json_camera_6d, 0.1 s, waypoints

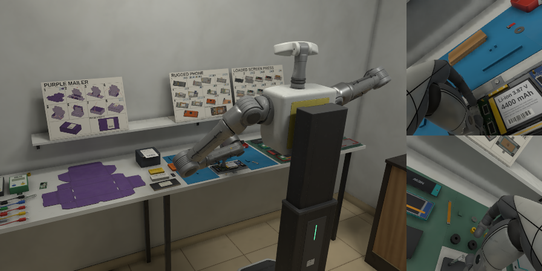R 645 -46 2248, -2 93 36, -22 -35 91, 17, tips 16 28 122, 18 74 123, 7 47 81, -10 43 72. L 98 170 2020, -1 93 35, 53 31 -79, 8, tips 17 -33 123, 18 -67 125, 7 -48 70, -11 -45 62. Base. Camera 896, 2 -93 -35
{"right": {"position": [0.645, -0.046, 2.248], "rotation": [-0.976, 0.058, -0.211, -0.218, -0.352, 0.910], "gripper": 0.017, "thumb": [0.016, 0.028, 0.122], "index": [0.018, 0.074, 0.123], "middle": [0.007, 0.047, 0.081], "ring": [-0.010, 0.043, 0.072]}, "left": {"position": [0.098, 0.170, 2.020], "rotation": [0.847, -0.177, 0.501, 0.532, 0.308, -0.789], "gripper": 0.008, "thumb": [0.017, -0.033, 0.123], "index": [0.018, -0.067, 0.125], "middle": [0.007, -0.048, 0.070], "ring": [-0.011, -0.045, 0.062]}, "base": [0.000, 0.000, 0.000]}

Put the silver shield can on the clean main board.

{"right": {"position": [0.645, -0.046, 2.248], "rotation": [-0.975, 0.064, -0.214, -0.223, -0.350, 0.910], "gripper": 0.017, "thumb": [0.016, 0.028, 0.122], "index": [0.017, 0.074, 0.124], "middle": [0.007, 0.047, 0.081], "ring": [-0.010, 0.043, 0.072]}, "left": {"position": [0.097, 0.171, 2.020], "rotation": [0.851, -0.170, 0.497, 0.525, 0.308, -0.794], "gripper": 0.000, "thumb": [0.017, -0.035, 0.122], "index": [0.018, -0.065, 0.124], "middle": [0.007, -0.048, 0.069], "ring": [-0.011, -0.046, 0.062]}, "base": [0.000, 0.000, 0.000]}
